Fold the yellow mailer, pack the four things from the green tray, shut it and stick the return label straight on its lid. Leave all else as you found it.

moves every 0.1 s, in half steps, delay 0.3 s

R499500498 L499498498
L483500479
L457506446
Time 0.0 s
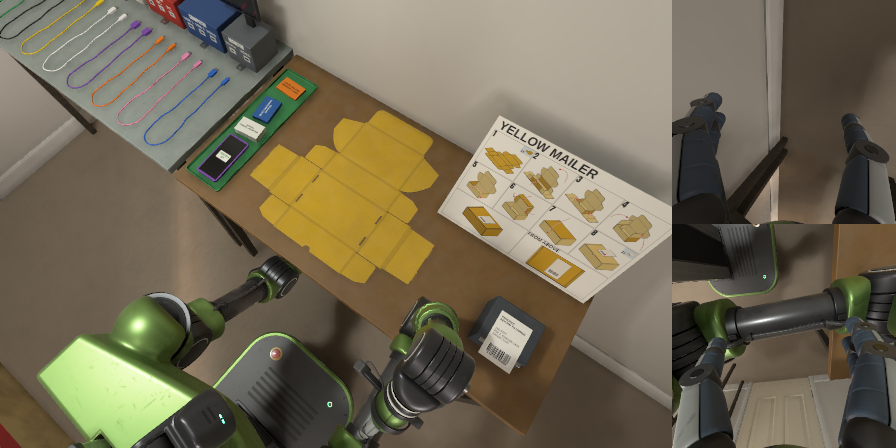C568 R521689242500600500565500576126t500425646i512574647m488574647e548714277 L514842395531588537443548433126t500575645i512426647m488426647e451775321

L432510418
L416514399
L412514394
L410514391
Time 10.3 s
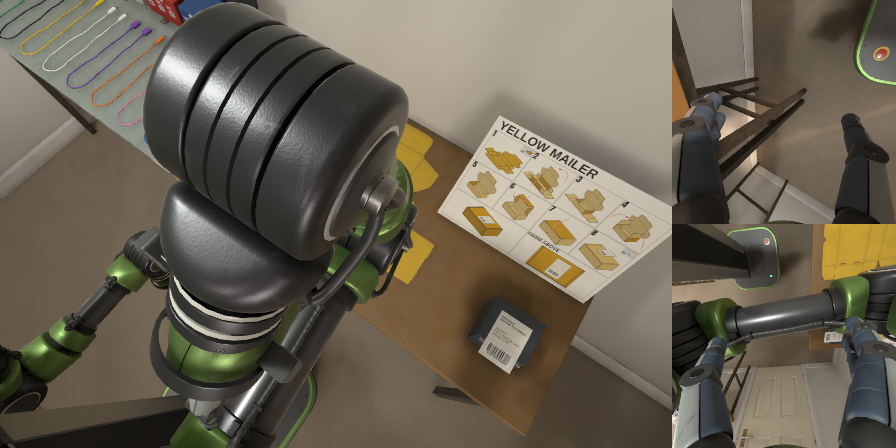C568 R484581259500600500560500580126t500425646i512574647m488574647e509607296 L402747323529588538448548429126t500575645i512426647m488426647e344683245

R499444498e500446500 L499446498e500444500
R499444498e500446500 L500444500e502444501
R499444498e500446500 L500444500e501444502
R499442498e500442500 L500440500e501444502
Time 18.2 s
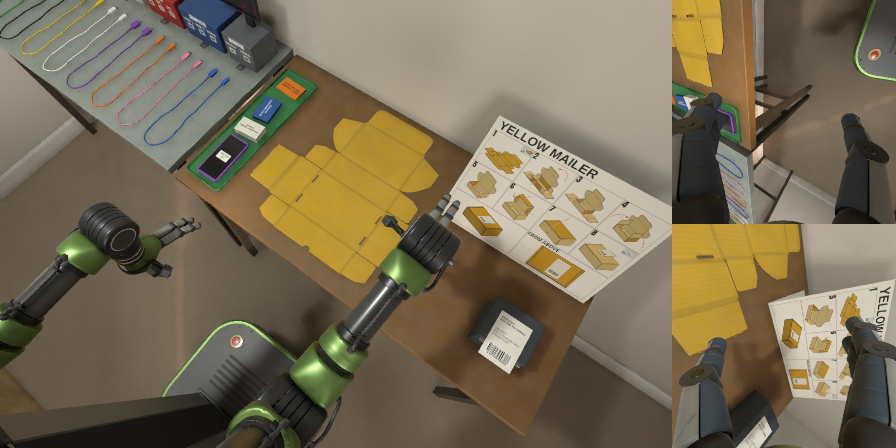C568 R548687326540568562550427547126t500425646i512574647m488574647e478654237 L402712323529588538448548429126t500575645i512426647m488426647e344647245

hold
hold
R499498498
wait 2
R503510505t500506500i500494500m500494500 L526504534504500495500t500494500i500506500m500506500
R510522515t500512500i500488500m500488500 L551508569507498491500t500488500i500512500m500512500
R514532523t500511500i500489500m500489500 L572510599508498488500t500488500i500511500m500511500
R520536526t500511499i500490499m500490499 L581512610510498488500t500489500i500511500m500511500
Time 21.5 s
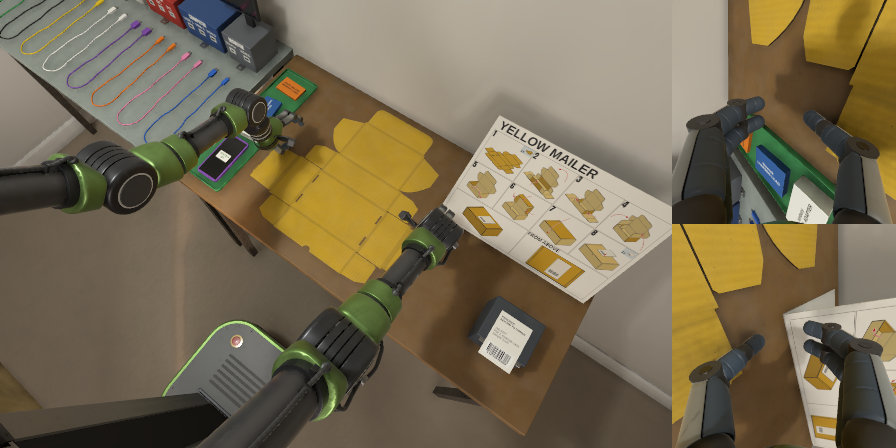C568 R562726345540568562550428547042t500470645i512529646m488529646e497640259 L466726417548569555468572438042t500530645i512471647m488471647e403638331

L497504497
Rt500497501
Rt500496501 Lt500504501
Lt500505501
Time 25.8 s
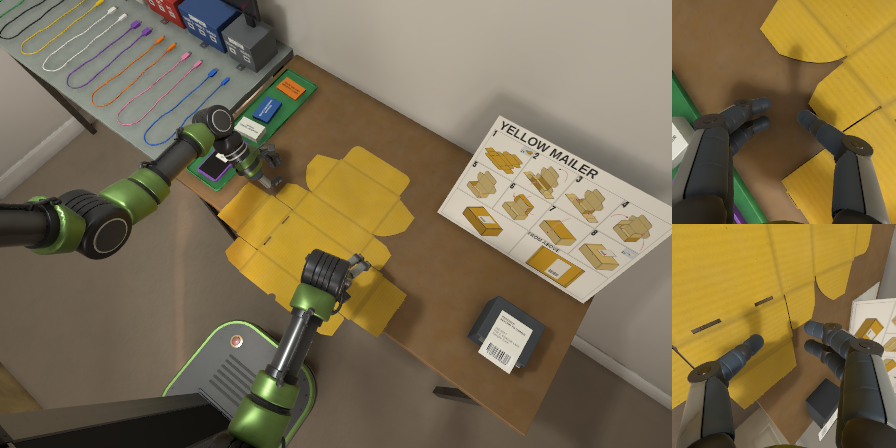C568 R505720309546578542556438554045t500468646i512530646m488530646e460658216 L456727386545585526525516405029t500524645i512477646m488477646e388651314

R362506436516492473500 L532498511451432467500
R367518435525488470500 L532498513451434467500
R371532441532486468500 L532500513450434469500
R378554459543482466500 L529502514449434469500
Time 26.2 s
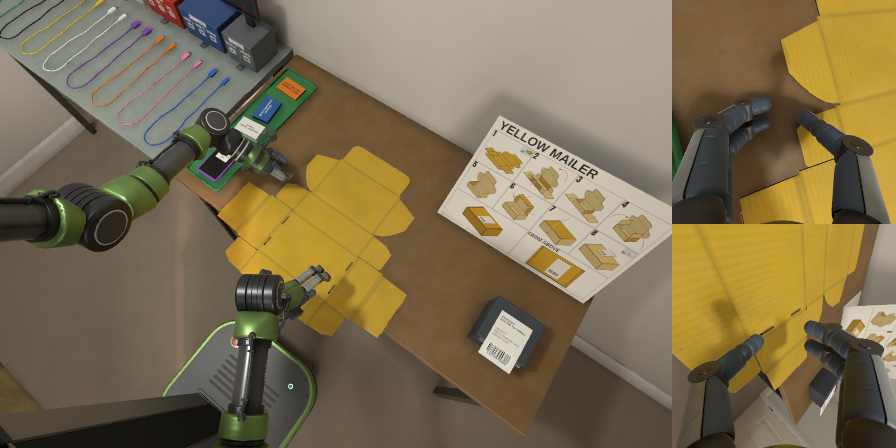C568 R480719300556568547545427551045t500469646i512530646m488530646e461657197 L462727388552583521562480424029t500524645i512477646m488477646e388650318

R385572482551480467500 L529504514446434470500
R391584511559478469500 L525506515446434472500
R397586533558478473500 L523508515447438475500
R425564531542482483500 L514506508462454481500
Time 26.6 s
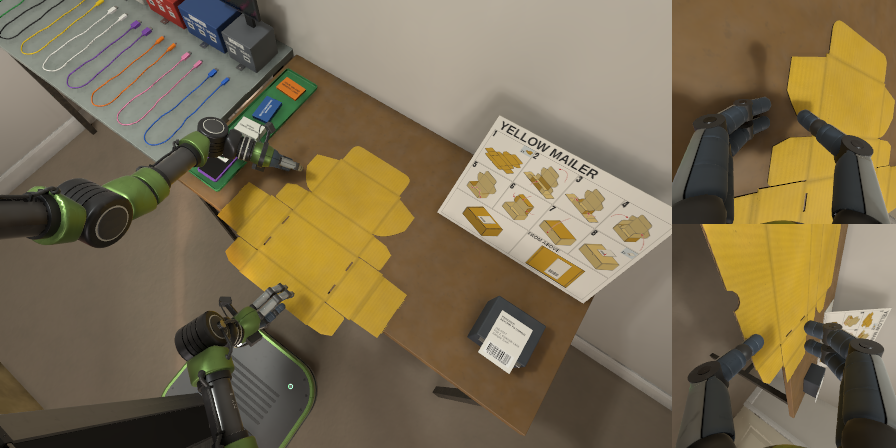C568 R463724293563548561528413540045t500469646i512530646m488530646e470655193 L467727390558580519577455455029t500524645i512477646m488477646e389649319

R455536519525488493500 L507504504
hold
hold
hold
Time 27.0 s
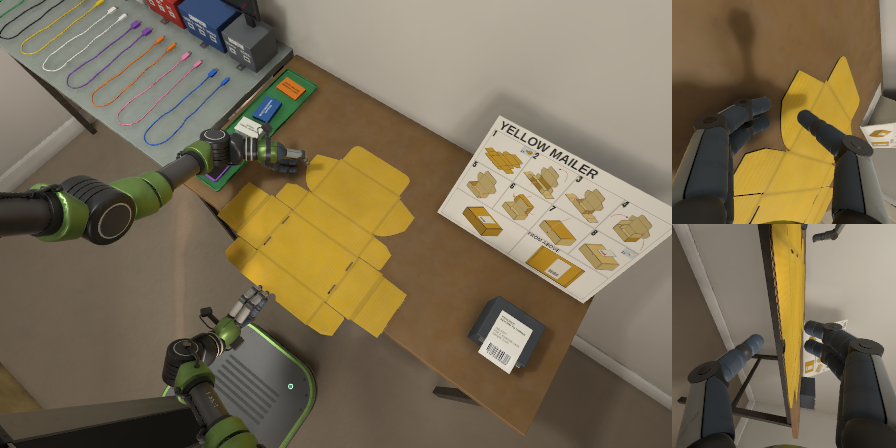C568 R448736299561518577511402515045t500469646i512530646m488530646e467658210 L471729392562577516578438496029t500524645i512477646m488477646e390648320

hold
hold
hold
L499496498
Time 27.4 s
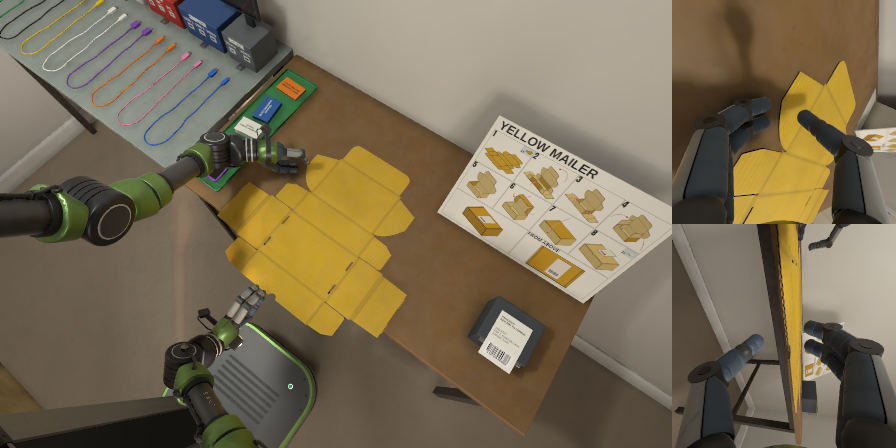C568 R447736299560517578511401513045t500469646i512530646m488530646e466658210 L471729392563576517578437497029t500524645i512477646m488477646e390648320

hold
hold
L499496498
hold
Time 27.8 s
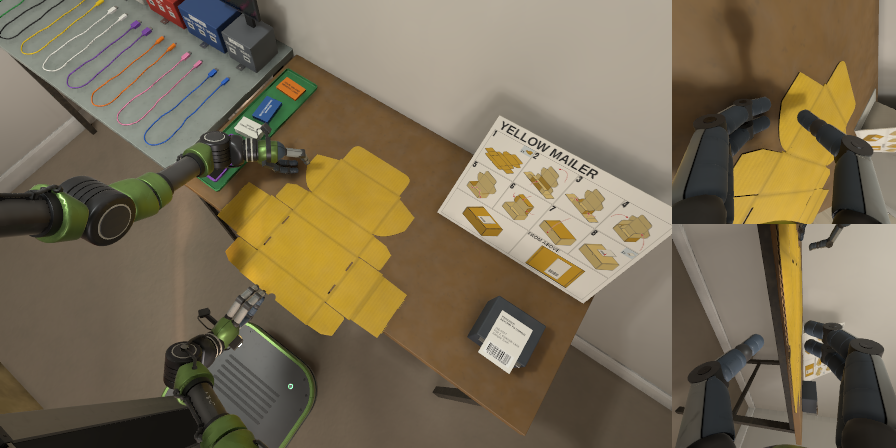C568 R447736299560517578511401513045t500469646i512530646m488530646e466658210 L471729392563576517578437497029t500524645i512477646m488477646e390648319

L499498498
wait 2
R513498520t500505500i500496501m500496501
R528498541
R541498560t500505500i500495500m500495500
R546500565t500505500i500494500m500494500
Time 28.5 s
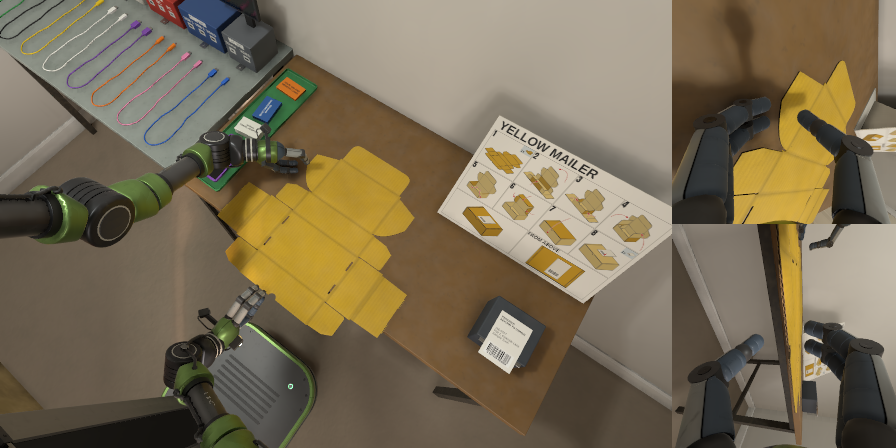C568 R447736299560517578511401513045t500469646i512530646m488530646e466658210 L471728392563576517578437497029t500524645i512477646m488477646e390649319

R548500566t500505500i500494500m500494500
R547498567t500505500i500495500m500495500
R548498566t500505500i500494500m500494500 L498498499
R547498563t500505500i500494500m500494500
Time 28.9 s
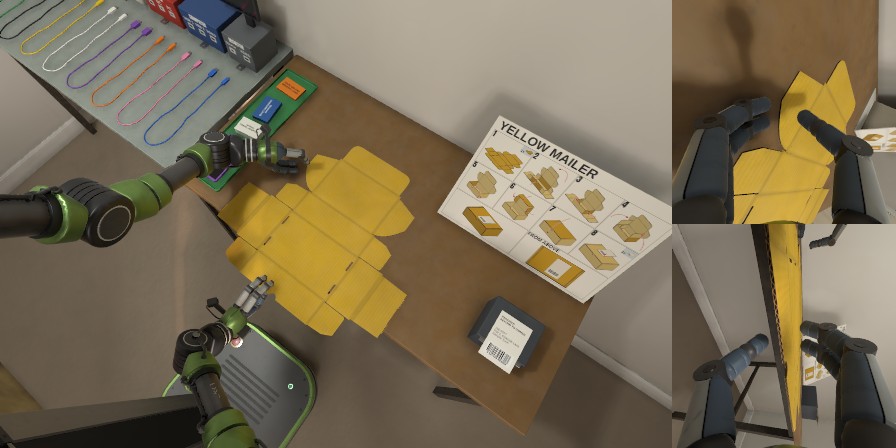C568 R453736308560517578511401513031t500476646i512524647m488524647e463658211 L471728392563576517578437497029t500524645i512477646m488477646e390649319

R533498545t500505500i500494500m500495500
R518498524t500505500i500494500m500494500
R506498508t500505500i500494500m500494500
Rt500505500i500494500m500494500
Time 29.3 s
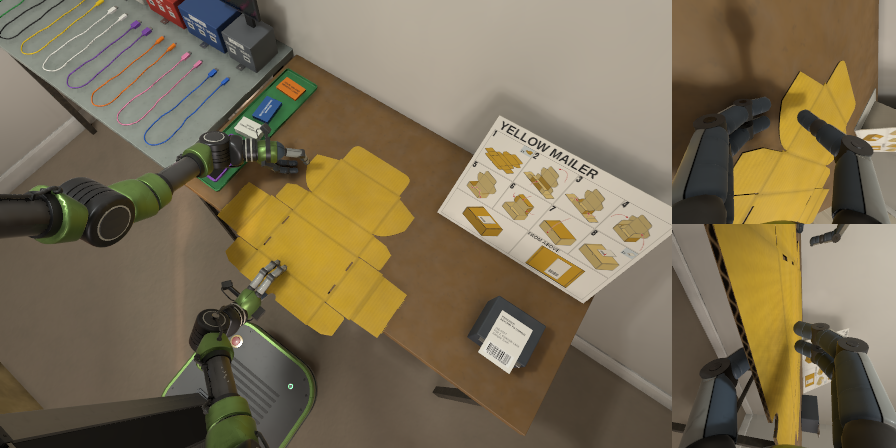C568 R461736318560517578511401513018t500482645i512517647m488517647e460658215 L470729392563576517578437497029t500524645i512477646m488477646e390649319

Rt500505500i500494500m500494500 L501500498
Rt500505500i500494500m500494500 L501500498
Rt500506499i500499499m500499499
R501494502501502498500t500506500
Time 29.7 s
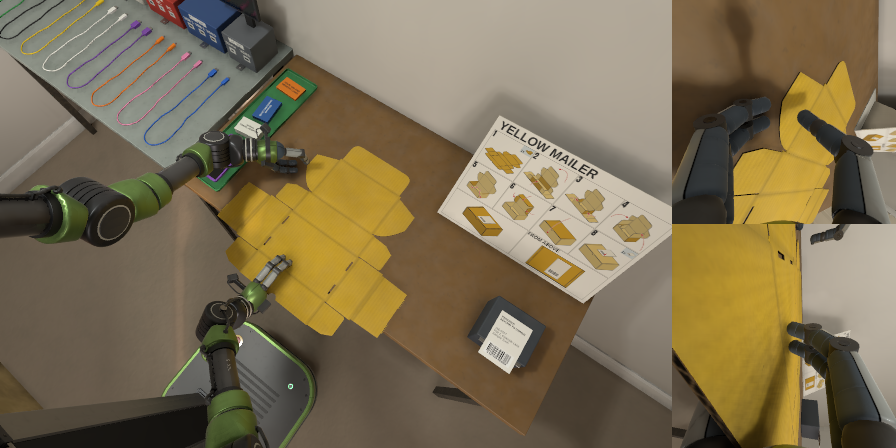C568 R462736320560517578511402513007t500487646i512510647m488511647e460658215 L470728392563576517578437497029t500524645i512477646m488477646e390649319

R501474502505502495500t500503499i500495498m500495498
R501448502511500491500t500509495i500489496m500489496 L498500499
R501428502516500488500t500517490i500484493m500484493
R502418501518500488500t500523487i500483492m500483492 L501498496
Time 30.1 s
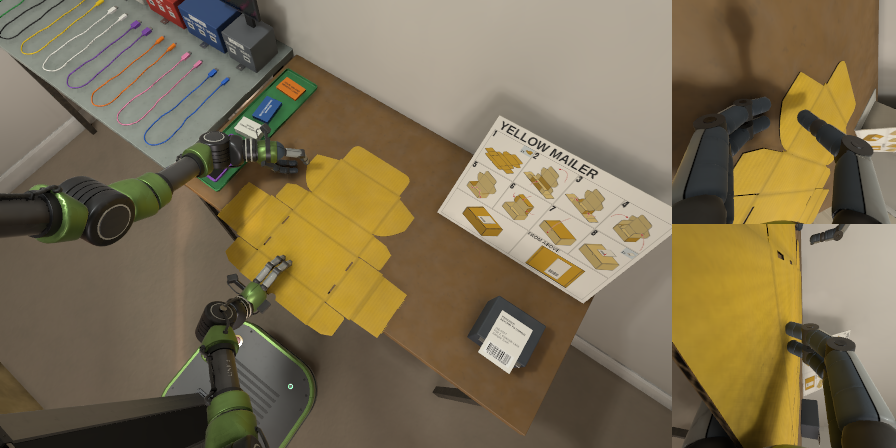C568 R462736320560517578511402514002t500491646i512510647m488510647e460658215 L470729392563576517578437497029t500524645i512477646m488477646e390648320

R501418498518500486500i500483492 L519498483
R499420498518500488500t500521488 L538498469
R499442496513500491500m500483492 L552498456
Rt500520489 L559498452
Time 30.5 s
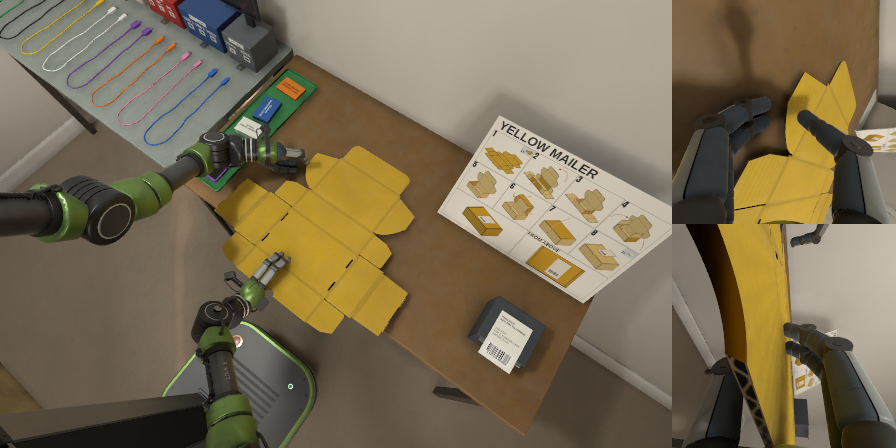C568 R463725321561508579505400506000t500492644i512506646m488506646e462658211 L471729392563576517578437497029t500524645i512477646m488477646e390648319

L562498451
R501496498501500498500 L559498452500502500500
R497508503492500506500 L542498460
R495522509481500515500 L523500469500500500500m500500501
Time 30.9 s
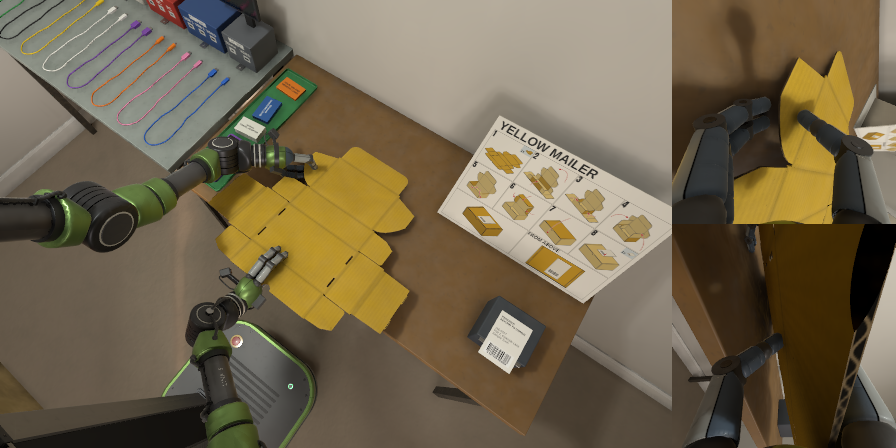C568 R463717320561501579501400500000t500493644i512506646m488507646e464658208 L479729386562576517578437497029t500524645i512477646m488477646e393649316

R498536508471500521500i500481490m500482491 L507496483
R498542501468498524500 L502494494502498499500m500501501
R498544499466498526500 L499494496503500497500
R500546500465498528500 L499494498m500502500
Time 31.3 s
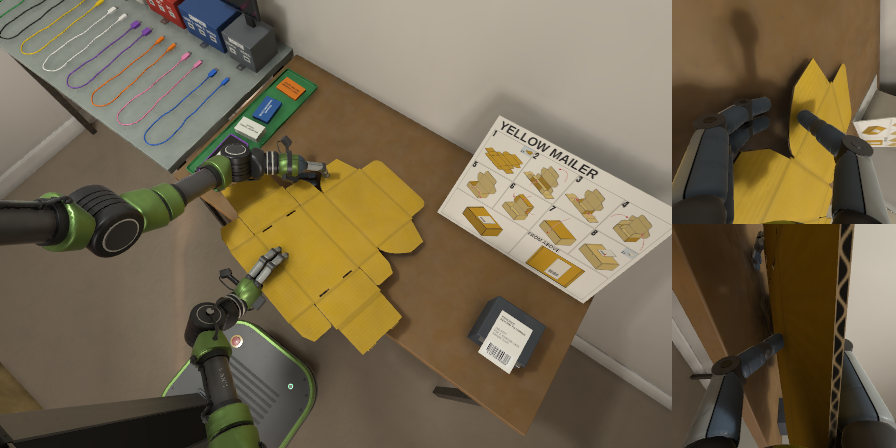C568 R463719320561507579505400506000t500493644i512507647m488506646e464658208 L485729381563576516578437496030t500524645i512477646m488477647e394650314

R500546500465498528500m500484493 L499494498502500499500
R500546500465498529500 L499494498502500499500
R498544501465498528500 L499494498502500499500m500501499
R498544501466500526500 L497490495505504495500
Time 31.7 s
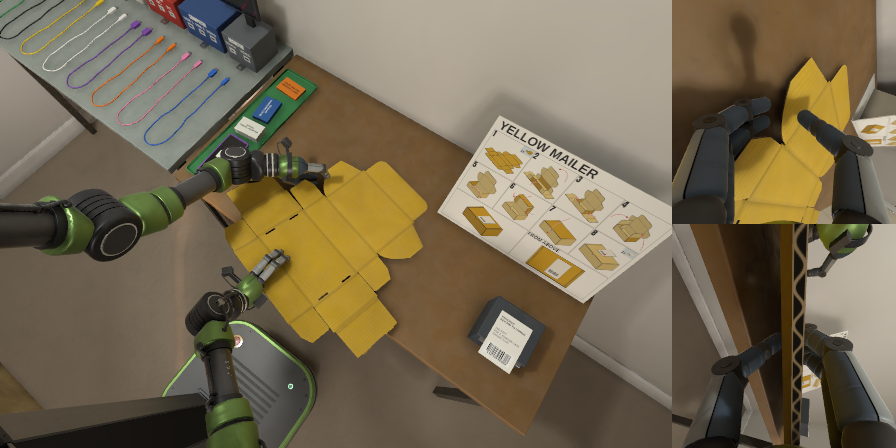C568 R463725320559526576516404521000t500492644i512507647m488506646e463658209 L485728380564575516577436495029t500524645i512477646m488477647e394650313

R498532499474500520500 L493472490520516487500
L485456479538532475500
R501512498t500523486i500482491m500484493 L477444471549550468500
L471440465552560465500
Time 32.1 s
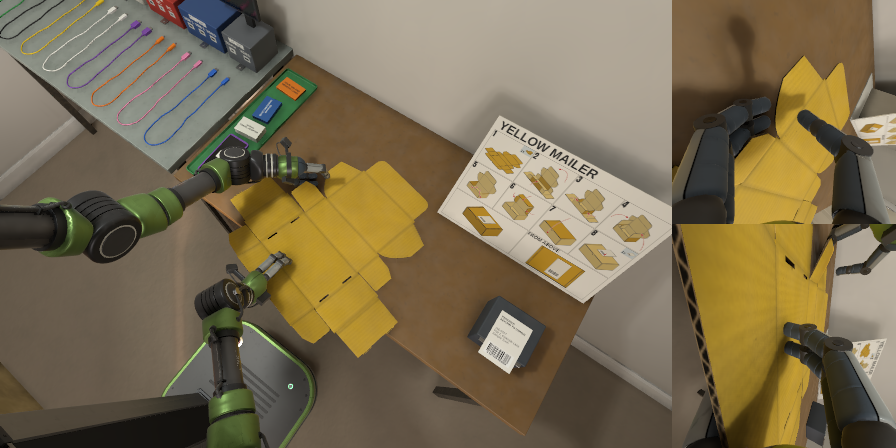C568 R463734321553550569530413539000t500490645i512507647m488507646e461658213 L485727380565574517576435492029t500524645i512477646m488478647e393651312

L462438458553564465500
L455440452555562466500
L449446444559560469500
L448454440564556472500
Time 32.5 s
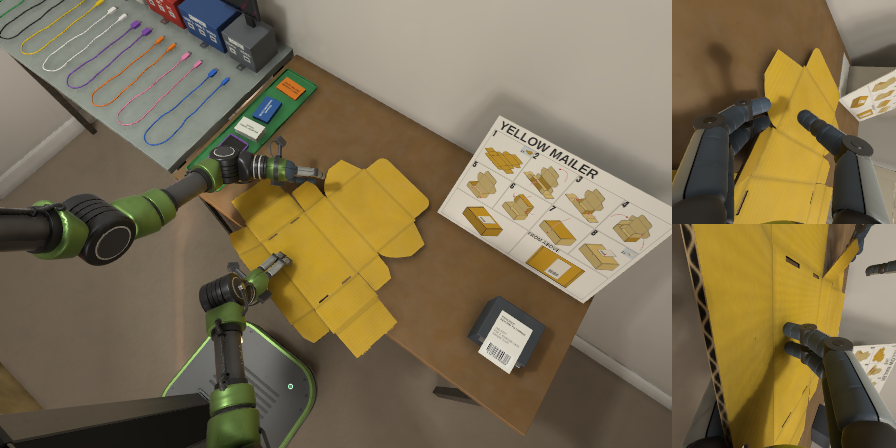C568 R463735321552553567532415542000t500489646i512507647m488507646e460658213 L482718376580558515558431457029t500524645i512477646m488477647e390651314

L449466438570552474500
L452478441569544476500
L464488457552532484500m500499500
Rt500524485m500485494
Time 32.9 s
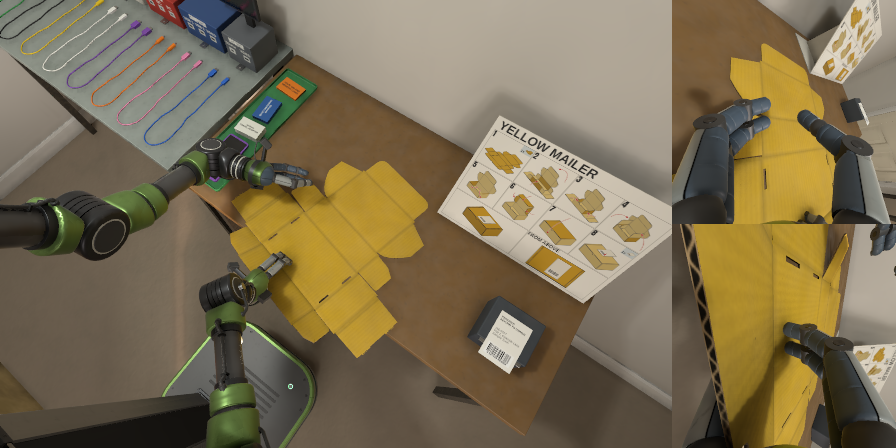C568 R463735321552553567532415542001t500490646i512507647m488507646e460658213 L475710367592540504528444422029t500524645i512477646m488478646e386652313

L493496490
hold
hold
hold
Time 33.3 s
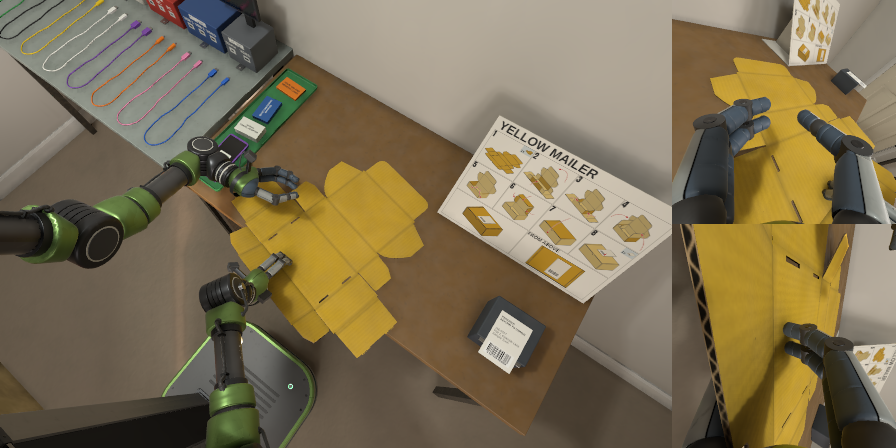C568 R463735321552553567532415542001t500490646i512507647m488507646e460658214 L469708361595531498509466407029t500524645i512477646m488477646e384653311

L486500484527510493500
L474502468551518488500
R501506496498498501500 L461508454571524483500
R499508496503498497500 L456512448580526481500
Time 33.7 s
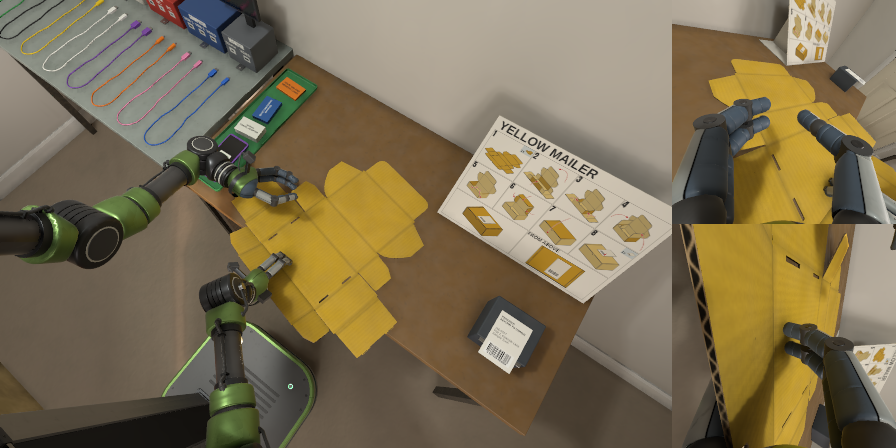C568 R463735321552553567532415542001t500490646i512507647m488507645e460658214 L469707361595531497508467406029t500524645i512477646m488477646e384653310

R499508496513500489500 L457518446583526478500
R499510496523500484500t500525485i500482492m500486495 L457524446585526478500
R502510494532500476500 L458532442586526483500
R500510494539498472500 L457542438588524492500
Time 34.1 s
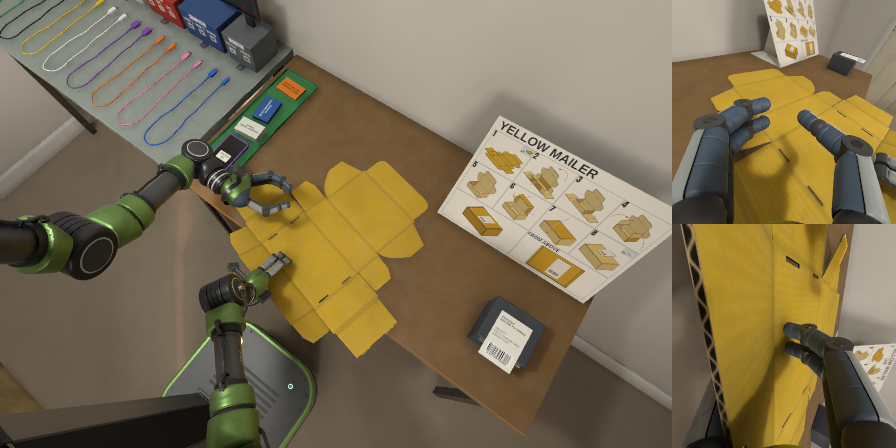C568 R463735321552551568531414541000t500490645i512507647m488507645e461658213 L464708355597524496497497400029t500524645i512477646m488477646e381655305

R499508496542498468500 L455558431586518497500
R499508496540498470500 L456570429581510500500
R499504498529498479500 L466556445558506502500
Ri500481491m500484494 L480534467535502502500
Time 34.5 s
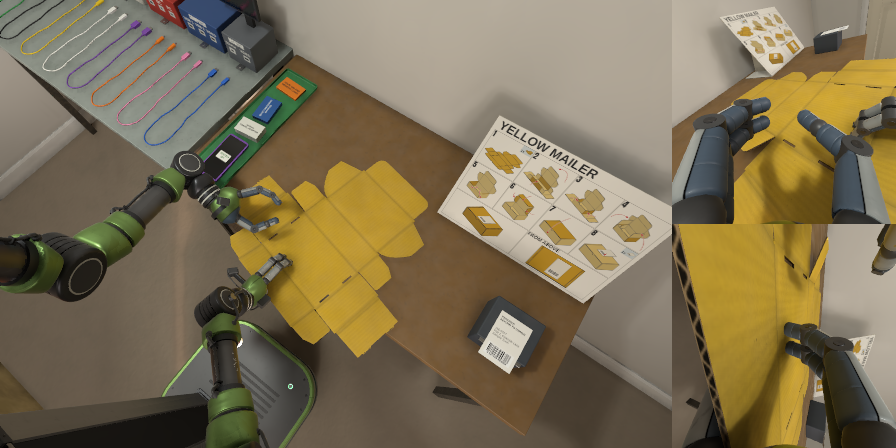C568 R463736321558533574520406526000t500492644i512508647m488507646e461658214 L457713347598516492486544411029t500524645i512477646m488477646e376657295

hold
hold
hold
hold
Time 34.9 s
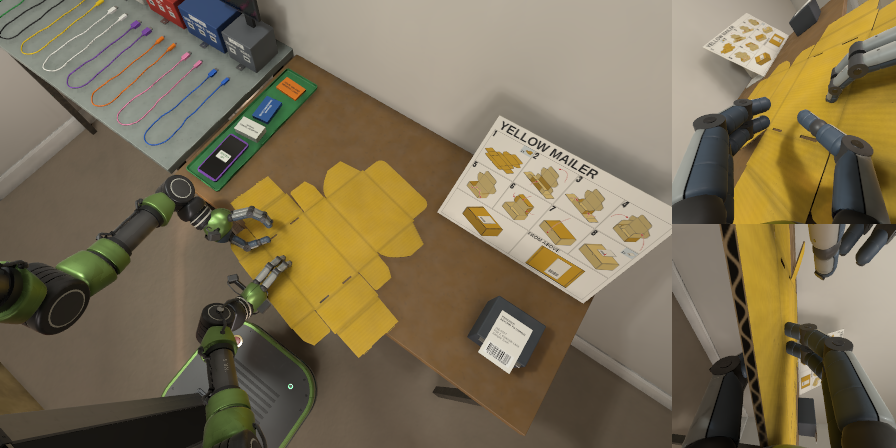C568 R462736320561511579507401509000t500493644i512507647m488507646e459658217 L451722338598519494482573434029t500524645i512477646m488477646e371658282

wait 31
L502500499
hold
hold
L500500500
